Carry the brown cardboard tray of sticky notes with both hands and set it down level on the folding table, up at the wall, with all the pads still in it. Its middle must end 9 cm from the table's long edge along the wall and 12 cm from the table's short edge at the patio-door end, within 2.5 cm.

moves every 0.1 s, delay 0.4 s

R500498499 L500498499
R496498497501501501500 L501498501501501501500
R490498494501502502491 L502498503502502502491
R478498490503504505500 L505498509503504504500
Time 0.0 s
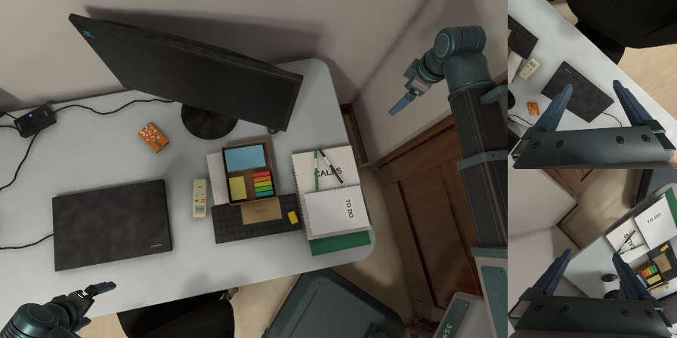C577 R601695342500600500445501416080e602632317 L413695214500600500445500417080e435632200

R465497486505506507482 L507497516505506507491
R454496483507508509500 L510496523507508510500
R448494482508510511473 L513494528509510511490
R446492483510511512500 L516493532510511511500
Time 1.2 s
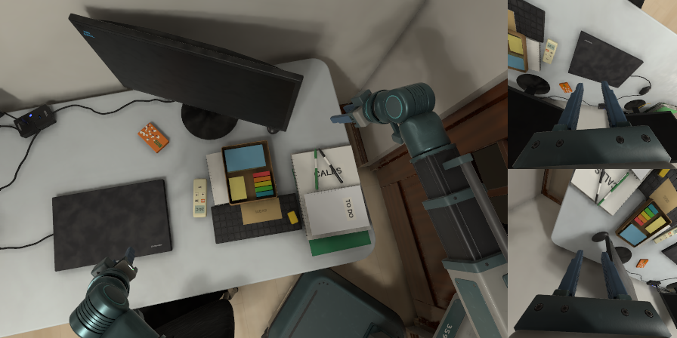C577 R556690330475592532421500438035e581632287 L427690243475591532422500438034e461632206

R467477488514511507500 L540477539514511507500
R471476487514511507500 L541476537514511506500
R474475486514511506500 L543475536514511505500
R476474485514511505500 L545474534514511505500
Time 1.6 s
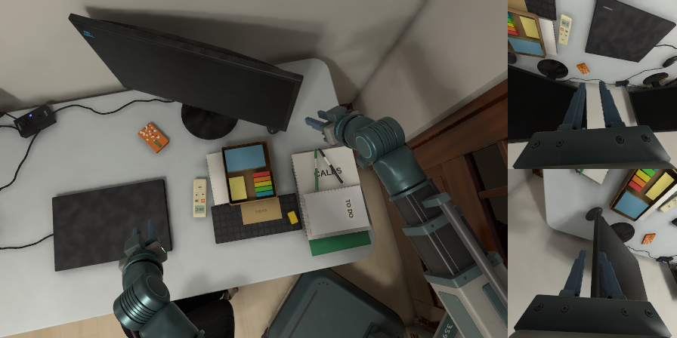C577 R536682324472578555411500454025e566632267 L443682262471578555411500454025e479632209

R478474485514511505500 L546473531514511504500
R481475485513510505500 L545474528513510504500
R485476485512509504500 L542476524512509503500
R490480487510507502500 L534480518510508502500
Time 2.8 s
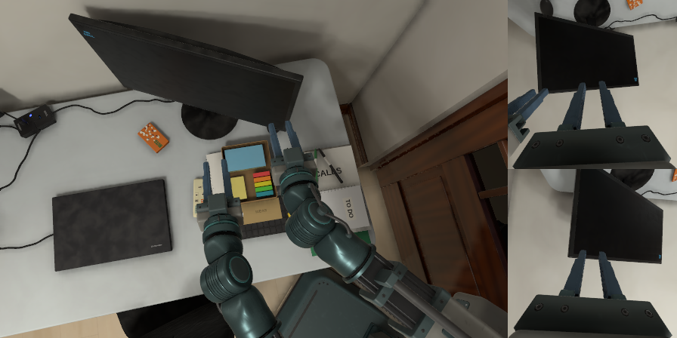C577 R516661312485546588401500483025e545632241 L481662290485546587401500483025e504632214

R502499498 L501498497
hold
R502498498
L501498499
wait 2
R500501499 L501500499
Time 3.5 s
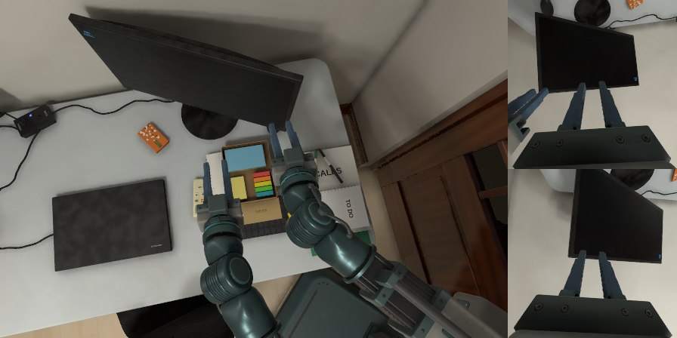C577 R517661312485546588401500483025e545632241 L481661290485546587401500483025e504632213

R501504499e500505500 L501503499e500505500
R501508499e500509500 L501508499e500509500
R501511499e500513500 L501511499e500513500
R500515499e500517500 L501515499e500517500
R500519498e500520500 L500518499e499520500
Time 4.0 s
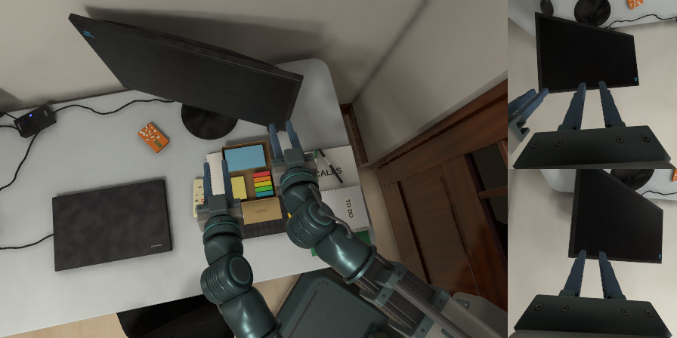C577 R517662312485546588401500483025e545633241 L481662290485546587401500483025e505633213

R501522498e500522500 L500522499e499522500
R501525499e500523501 L501525499e499523501
R501528499e499523503 L501528498e500523502
R501527499e499523502 L501526499501500500500e500523501
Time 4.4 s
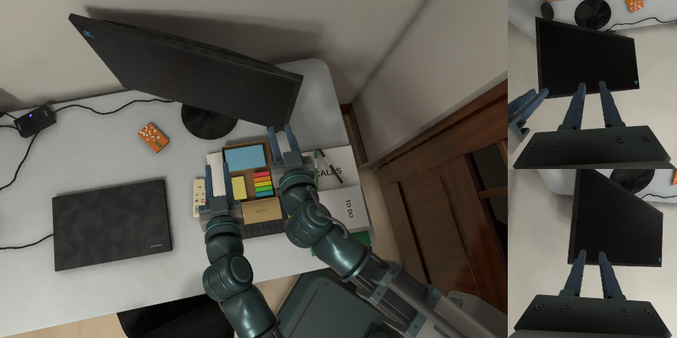C577 R517669312485546588401500483025e545640241 L481669290485546587401500483025e505640213

R501526499e500523501 L501525499e499523501
R501524499e500523500 L501523499e500523500
R501524499e500523500 L501524499e500523500
R500524499e500523500 L500524499e500523500
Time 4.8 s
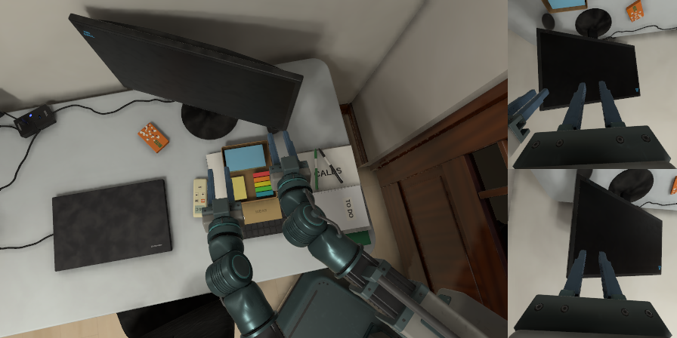C577 R517680312485547587401500483025e545650241 L481680290485548587401500483025e504650214

R500524499e500523500 L500524499e500523500
R500524499e500523500 L500524499e500523500
R501524498e500523500 L501524498e500523500
R501525499e500523500 L501524498e500523500
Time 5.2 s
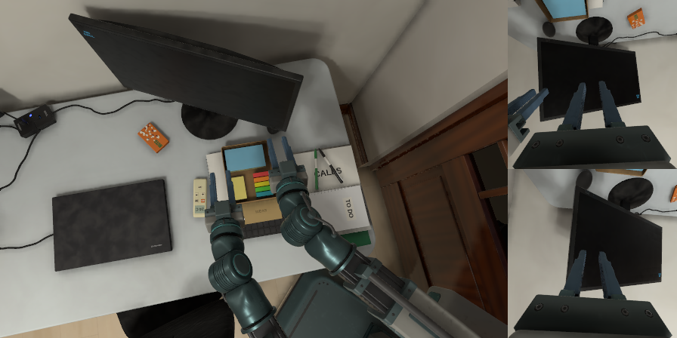C577 R517690312485548587401500483025e545660241 L481690290485548587401500483025e504660214

R501525499e500523501 L501524499e500523500
R501525499e500523501 L500525499e500523501
R501525499e500523500 L501525499e500523501
R501523499e500523500 L501523499e500523500
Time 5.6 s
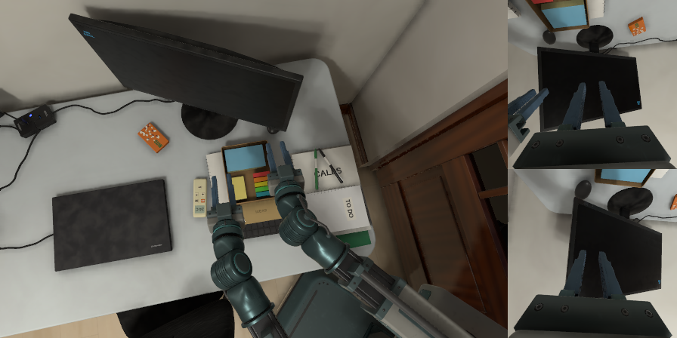C577 R517699312485547587401500483025e545667241 L481699290485548587401500483025e504667214

R500523499e500523500 L501523499e500523500
R500524499e500523500 L500524499e500523500
R500524499e500523500 L500524499e500523500
R501525499e500523501 L501525499e500523501
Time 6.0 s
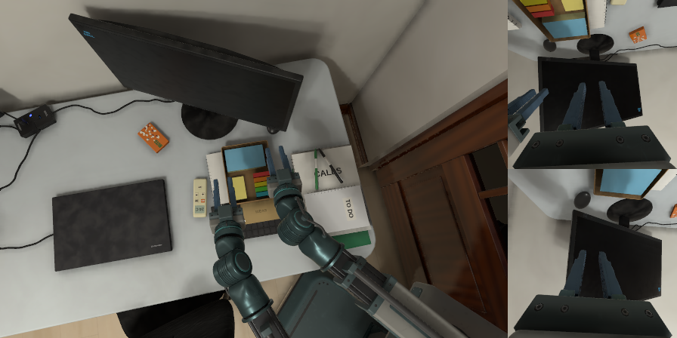C577 R517710312485548587401500483025e545680241 L481710290485548587401500483025e504680214

R501524499e500523500 L501524499e500523500
R501525499e500523501 L501525499e500523501
R501524499e500523500 L500523499e500523500
R501524499e500523500 L500523499e500523500
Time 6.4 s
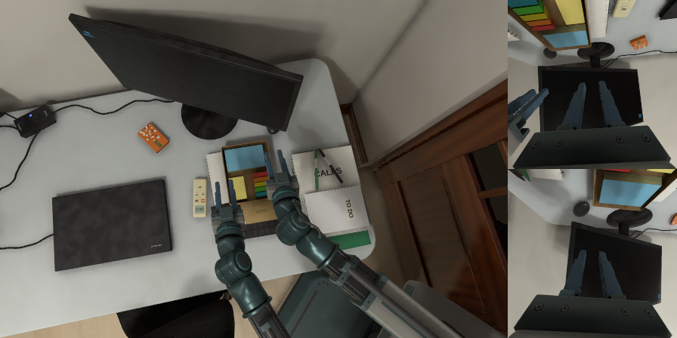C577 R517720312485547587401500483025e545690241 L481720290485548587401500483025e504690214

R500524499e500523500 L500524499e500523501
R500524499e499523500 L501525499e500523501
R500524499e500523500 L501524499e500523501
R501524499e500523500 L501524499e500523500
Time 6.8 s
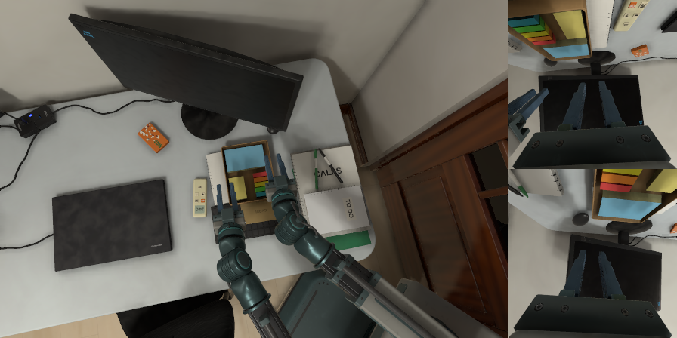C577 R517729312485547587401500483025e545697241 L481729290485547587401500483025e504697214

R501524499e500523500 L501523499e500523500
R501521499e500523499 L500521499e500523500
R500518499e500523498 L500518499e500523499
R500513499e500517499 L500513499e500517499
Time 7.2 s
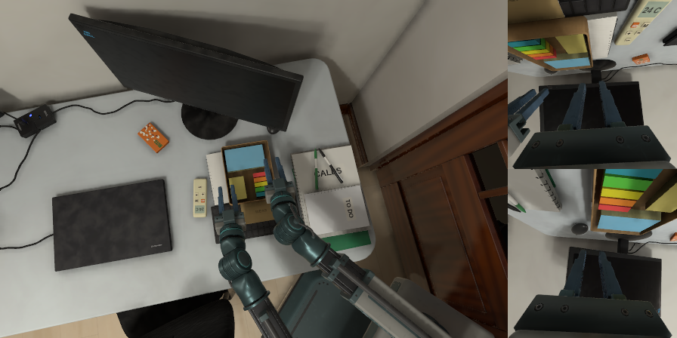C577 R517740312485547587401500483025e545710241 L481740290485547587401500483025e504710214

R501508499e500511500 L501508499e500511500
R501504499e500505500 L501503499e500505500
hold
hold
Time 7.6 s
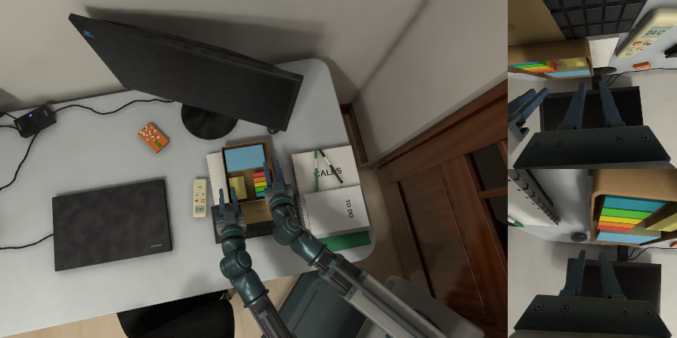C577 R517748312485546588401500483025e545719240 L481748290485546588401500483025e504719213

hold
R503503499498500500500 L500503498498500499500
R505508498495500499500 L500508497495500499500
R505513498493500499500 L500513497493500499500
R503515499491500498500 L501515498491500499500
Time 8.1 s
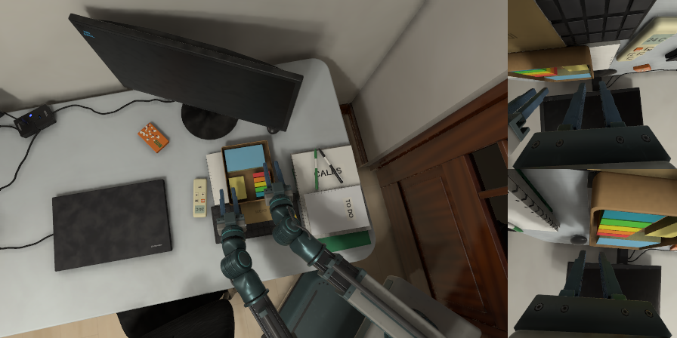C577 R517749312485546588401500483025e545720240 L481749290485546588401500483025e504720213

R502516500490501498500 L501515499491500499500
R501515500491501499500 L500513499492500499500
R500508499494500499500 L500508499495500499500
R501502499
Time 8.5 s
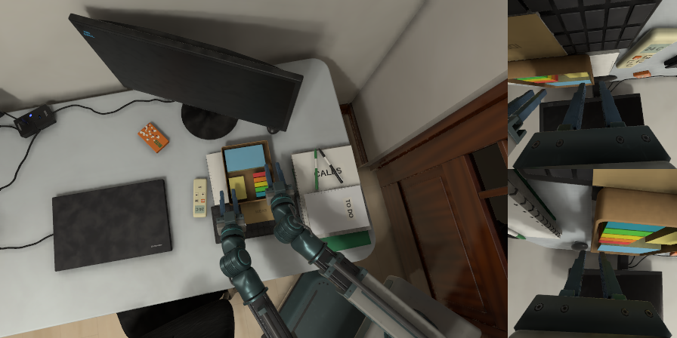C577 R518754311486554583401500483025e546720243 L481754289486554583401500483025e504720215

hold
R501499499500500500475 L501499499500500500474
hold
hold
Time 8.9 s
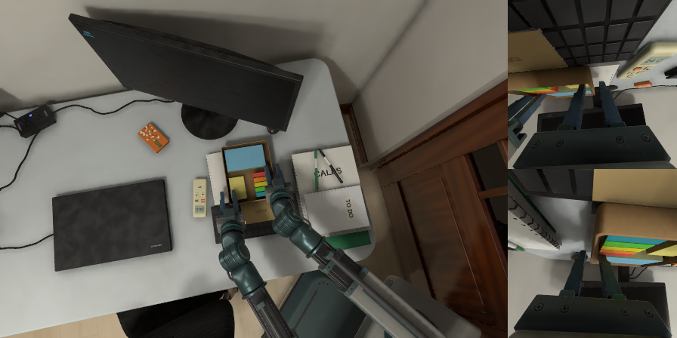C577 R518759312487561578401500484025e545720246 L481758289487560579401500483025e503720218

hold
L500499500
hold
hold
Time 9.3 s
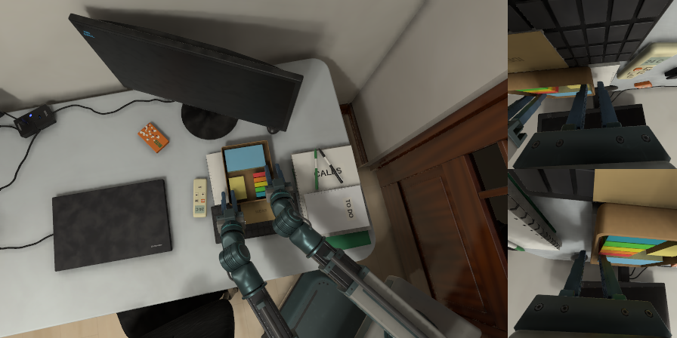C577 R518759312487561578401500484020e545720246 L481758289487560579401500483011e503720218

hold
R500496499 L500497500
R500490499e500491500 L500490500e499491501
R500481499e500483500 L501481500500500500500e499483500
R501475499e501478499 L501475499e500478500
R501476498e501479499 L501476499e500479500
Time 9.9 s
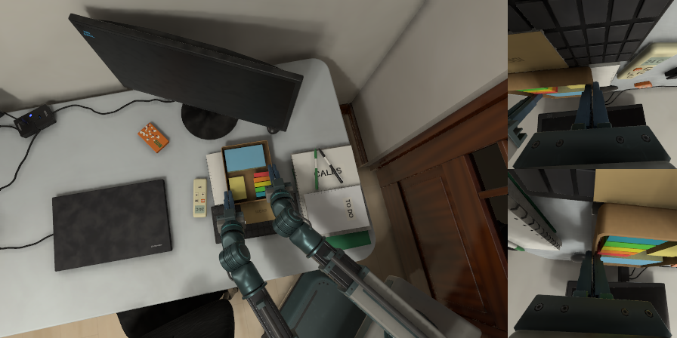C577 R518759312487561578401500484002e545720246 L481758289487560579401500483002e503720218

R500483499e501485499 L501483499e500485500
R500491499
R500497499
hold
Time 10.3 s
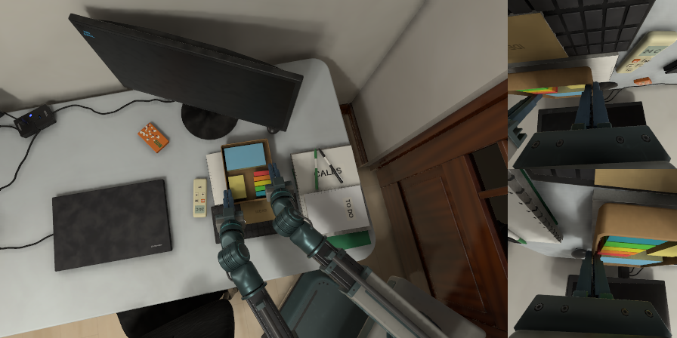C577 R518752312488562578401500484002e545712246 L481752289487561578401500484002e503712218

hold
R502497501 L503498501
R505497504500499501500 L506498503
R511497508500498501500 L512498506500499500500
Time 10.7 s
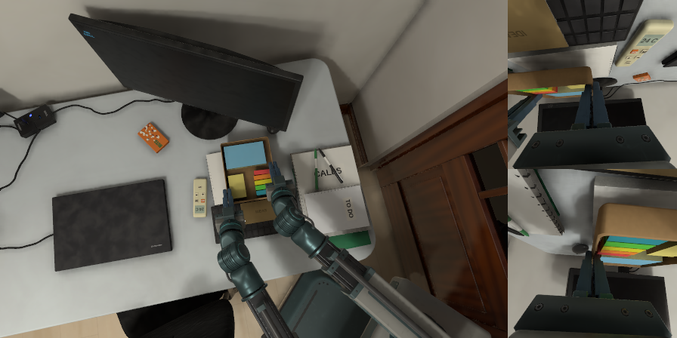C577 R518750312488562578401500484002e545711246 L481749289487561578401500484002e503711218

R516497512501498500500 L518498510500498500500
R521497518501497500500 L524498514500497500500
R525497523501496501500 L529498518500496500500
R531497528501495501500 L535498522500496500500
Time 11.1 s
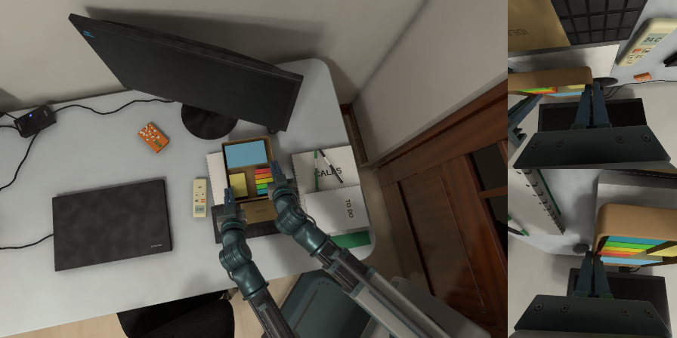C577 R521750314486562578402500483002e547711247 L483749290486561578401500483002e505711219

R534497531501495500500 L539498525500495500500
R536498534501495500500 L542498526500495500500
R537497535501495500500 L543497527501495500500
R538497535501495501500 L543497527501495500500
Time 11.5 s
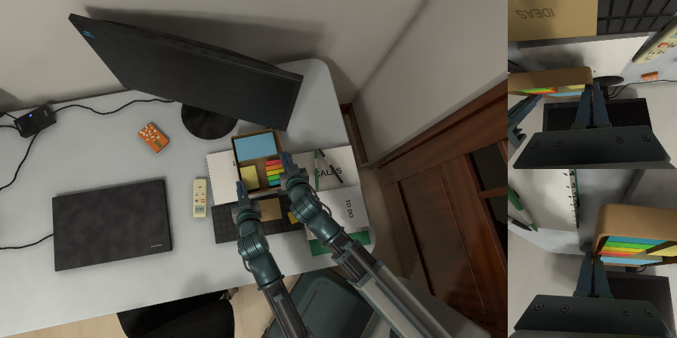C577 R531750323482561577403500477002e558711255 L495749298482561577403500477002e517711226

R538497535500495501500 L543498527500495500500
R537498535500495500500 L543498528500495500500
R536497537501495500500 L542498529500495500500
R534497538501496500500 L539497531501495500500
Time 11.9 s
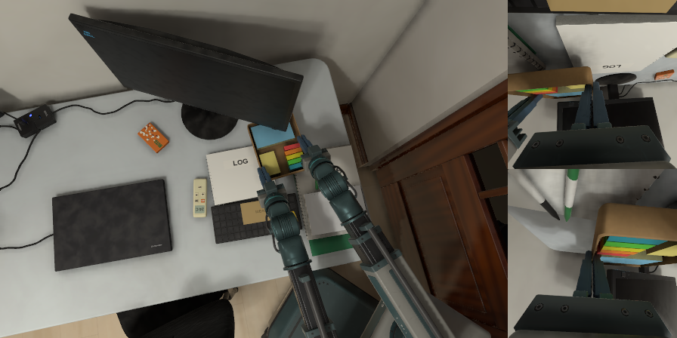C577 R546749338475561575405500469002e572711268 L512749310475561576405500469002e535711238

R531497540501496500500 L537497533501496500500
R526497543501496500500 L531498536500496500500
R521497547500497500500 L526498541500497500500
R512497549500498500500 L516498544500498499500
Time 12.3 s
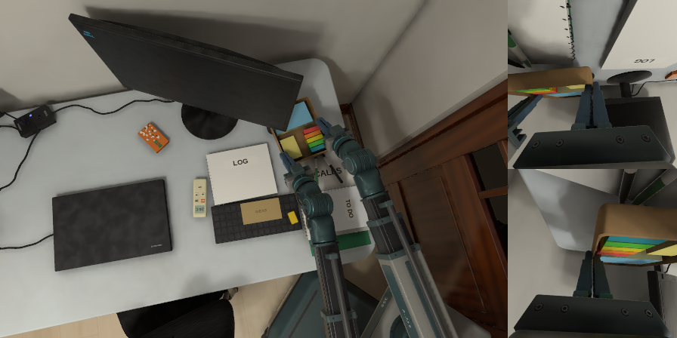C577 R561750353469561573408500461002e587711283 L530749323469561573408500461002e553711251

R505497551501499500500 L508498546500499500500
R497497551 L499497548500500500500
R492497549 L493497547
R487496543 L488497542
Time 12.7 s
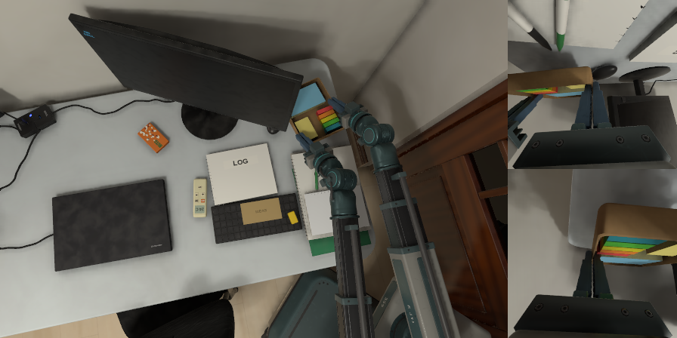C577 R570750372465561571410500456002e596711303 L541749340465561571410500456002e564711270

R486496535 L486497534
R487496527 L487497526501502500500
R489496520500502501500 L488497520
R492496513 L491496513
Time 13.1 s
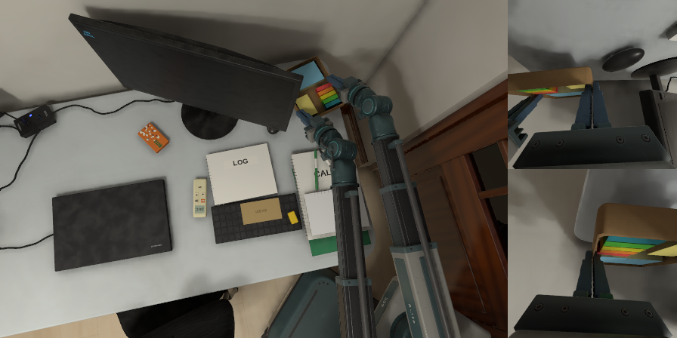C577 R569750391465562571411500455002e594711319 L540749358464561571411500455002e564711286

R495496507 L495497507500502500500
R498496502
hold
L500497498
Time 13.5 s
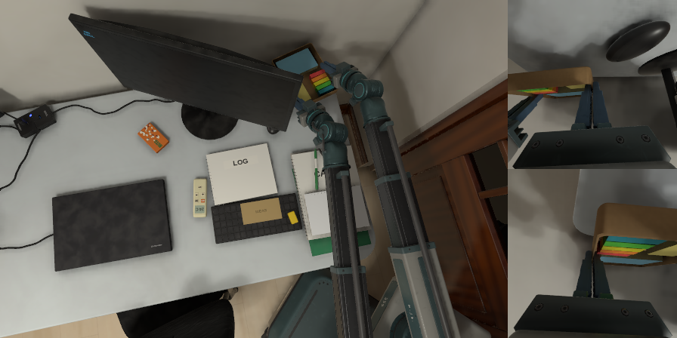C577 R564750402465561571410500456002e589711333 L534749370465561571410500456002e558711300

hold
R500497499
R500501499e499505500 L501502497e500505499
R500509499e499513500 L501510497e500513499
R500518499e499520501 L500519498e499520500
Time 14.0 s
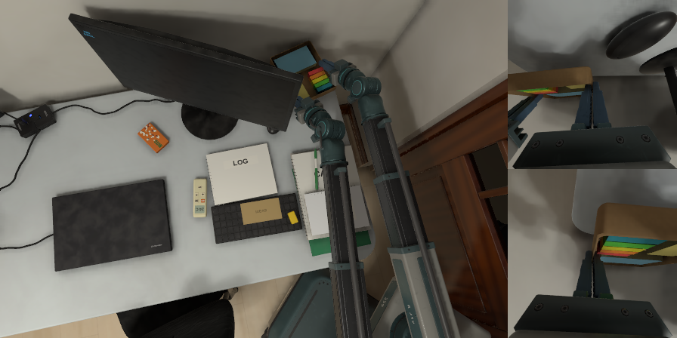C577 R563750403466561571410500456002e588711334 L533749371465561571410500456002e557711300

R500523499e499523502 L500523498e498523501
R500523499e499524501 L500524498e499524500
R500518499e500523500 L501519497e500523498
R500511499e500516499 L501511497e500516498
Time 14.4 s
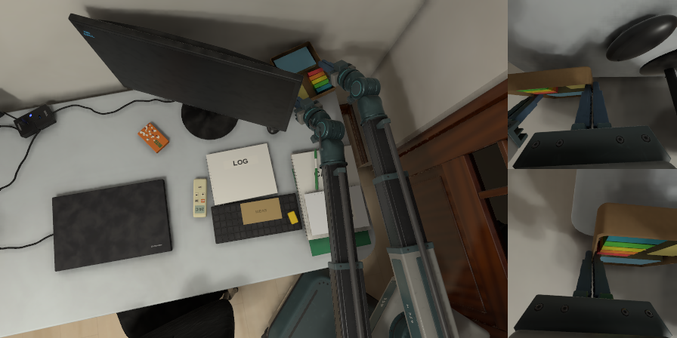C577 R563752403465561571410500456002e588713334 L533751371465561571410500456002e557713300

hold
R500499499500501500500
hold
hold
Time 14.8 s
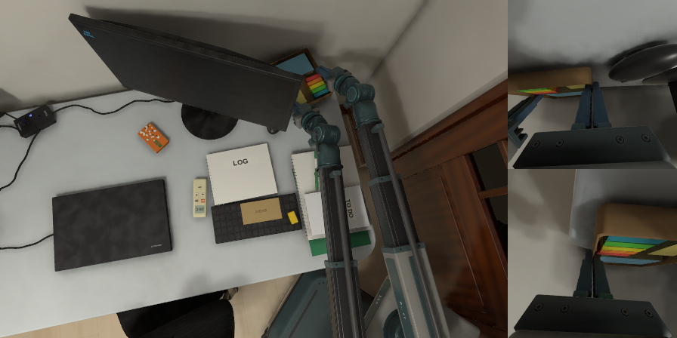C577 R563763403465561571410500456002e588724334 L533762371465560571410500456002e557724300

R500499499500501500513 L500500498500501499513
hold
hold
L501500498499501500500
hold
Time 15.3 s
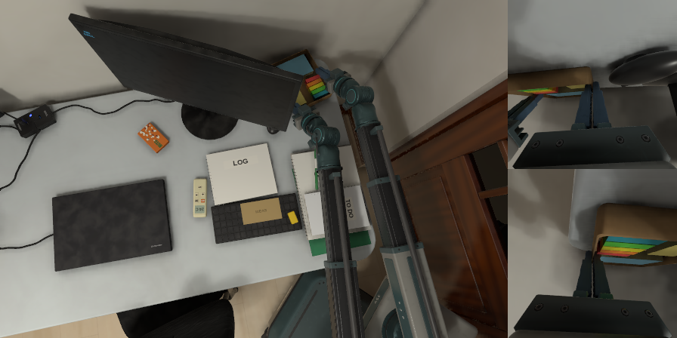C577 R563763403465561571410500456002e588724334 L533762371465560572410500456002e557724300

hold
R501497499 L499498499501500500500
R501493498503500501500 L500494498502500501500
R502486496506500503500 L501487496505500503500
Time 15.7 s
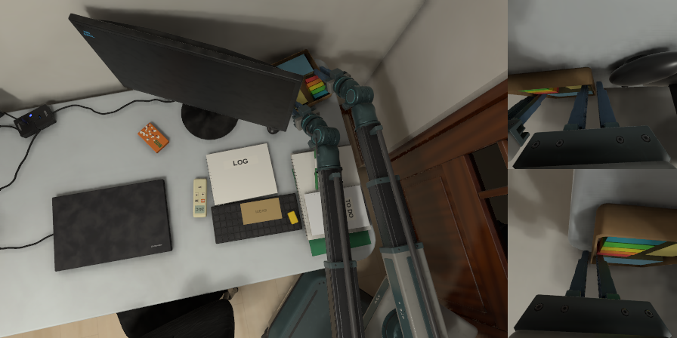C577 R563763403466561571410500457015e588724334 L534762371465560572410500457015e557724300

R504477492509500505500 L503478492509500505500
R507472487512500506504 L505472487512500506505
R510469480513500506500 L509470479513500506500
R513471473512500506512 L513472472512500505512
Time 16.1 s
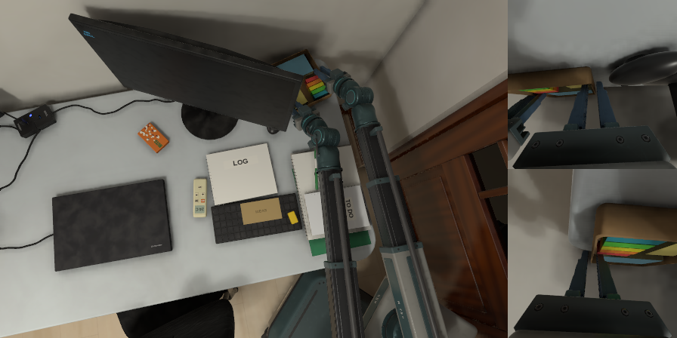C577 R563761403465558574410500457015e589725332 L534761371464557574410500457015e558725298

R516477467509500504500 L516477467509500504500
R517484464506500503514 L517484465506500503508
R517489464504500502500 L517490465504500502500
R515493469 L514493469
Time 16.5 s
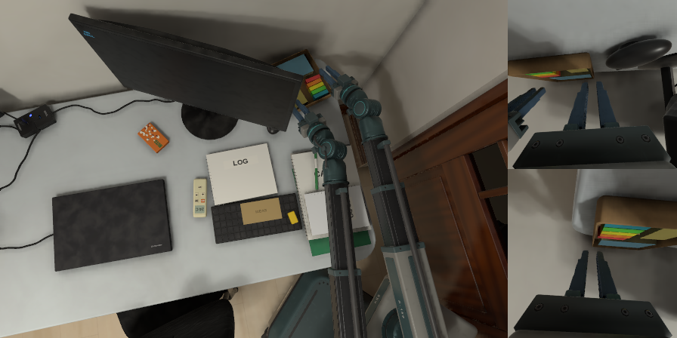C577 R567751395461541582410500457015e594725319 L537750363460541582410500457021e563725285

R510496478 L510496477
R506498487 L506498486
R503498494 L503498494
hold
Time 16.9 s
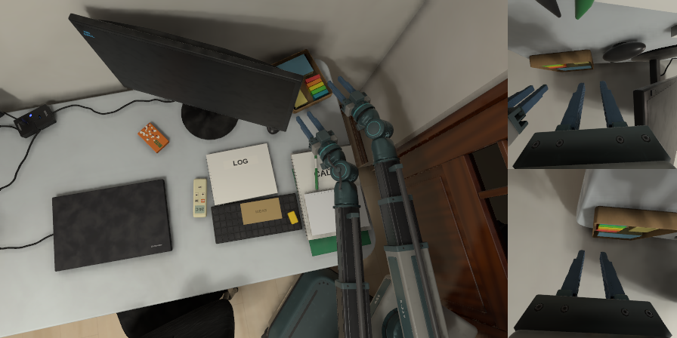C577 R573747383460535585410500457029e600725306 L543747350459534585410500457029e569725273

hold
hold
hold
hold
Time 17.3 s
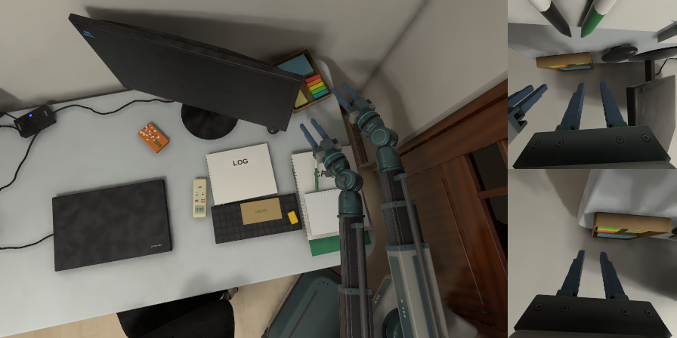C577 R575747378460535585410500457029e603725300 L546746346459534585410500457029e571725267

R499498499 L499498499
hold
hold
R500497499
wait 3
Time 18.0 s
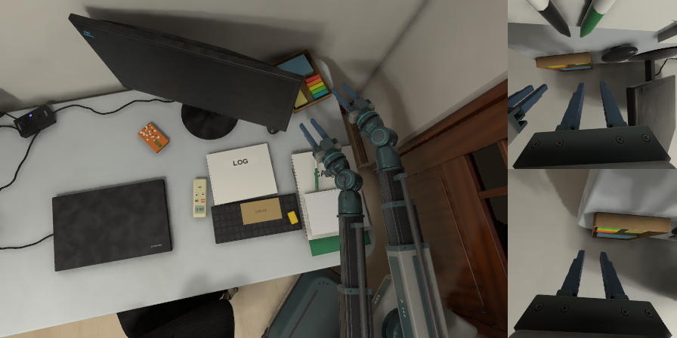C577 R575747378460535585410500457029e602725300 L545746346459534585410500457029e571725267

hold
hold
hold
hold
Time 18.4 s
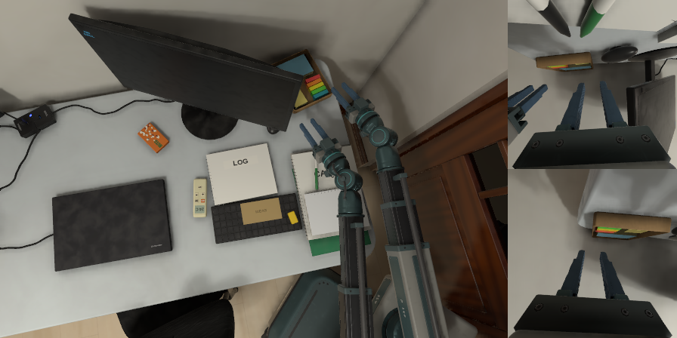C577 R575747378460535585410500457029e602725300 L545746346459534585410500457029e571725267

hold
hold
hold
hold
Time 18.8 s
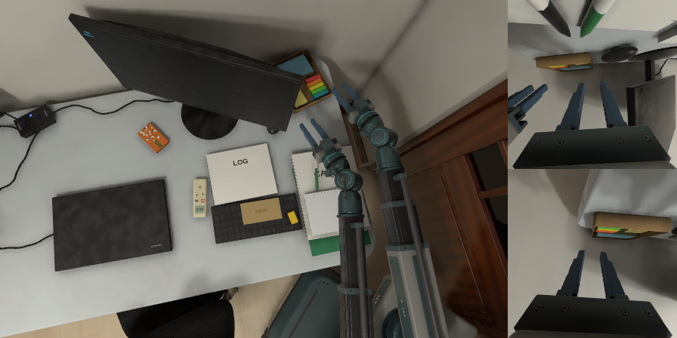C577 R575747378460535585410500457029e602725300 L545746346459534585410500457029e571725267

done
